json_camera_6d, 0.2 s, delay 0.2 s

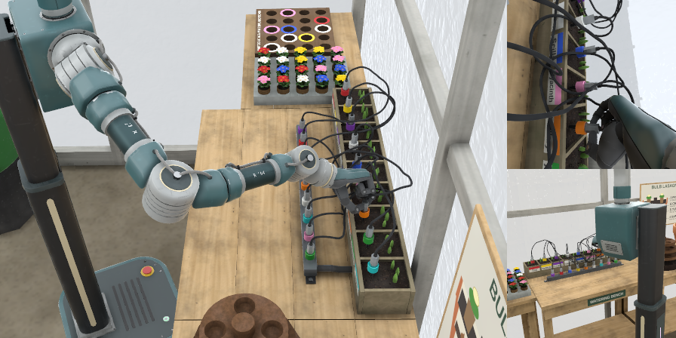R 271 95 1480, 52 83 19, 72 -55 42, 2, tips 14 35 105, 18 59 110, 6 45 63, -10 43 55, -22 42 51. Base. Camera 1192, -3 -74 -67
{"arm": {"position": [0.271, 0.095, 1.480], "rotation": [-0.454, 0.078, 0.888, 0.724, -0.548, 0.418], "gripper": 0.002, "thumb": [0.014, 0.035, 0.105], "index": [0.018, 0.059, 0.110], "middle": [0.006, 0.045, 0.063], "ring": [-0.010, 0.043, 0.055], "little": [-0.022, 0.042, 0.051]}, "base": [0.000, 0.000, 0.000]}

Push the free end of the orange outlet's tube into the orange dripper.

{"arm": {"position": [0.272, 0.092, 1.478], "rotation": [-0.467, 0.077, 0.881, 0.725, -0.537, 0.431], "gripper": 0.000, "thumb": [0.020, 0.051, 0.097], "index": [0.022, 0.041, 0.098], "middle": [0.007, 0.045, 0.063], "ring": [-0.010, 0.043, 0.056], "little": [-0.021, 0.042, 0.051]}, "base": [0.000, 0.000, 0.000]}
